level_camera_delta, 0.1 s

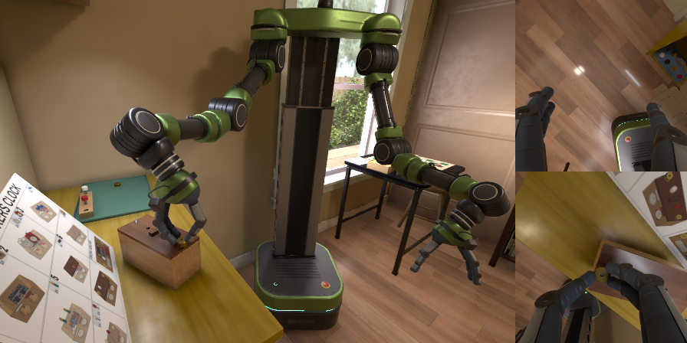R -158 322 456, 0 100 0, -99 0 12, 14, tips 0 -16 145, 12 15 147, -12 15 146. L 548 491 554, -6 97 -23, -97 0 24, 126, tips 0 75 145, 12 -74 147, -12 -74 147. Base. Camera 1258, 1 34 94, 100 -3 0

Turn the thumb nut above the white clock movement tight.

R500506500500561500499t500500500i500500500m500500500 L500500500 B500500500
